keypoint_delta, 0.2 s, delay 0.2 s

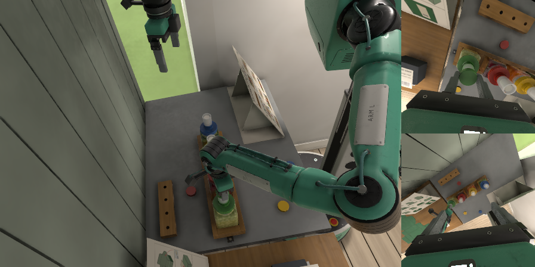R -146 449 691, 0 100 0, 23 0 97, 110. L -37 830 464, 0 100 0, -30 0 95, 42. Base. Camera 1062, -10 75 65, 99 13 0

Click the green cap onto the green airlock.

R499500500 L500504500502500491496500509 B500500500
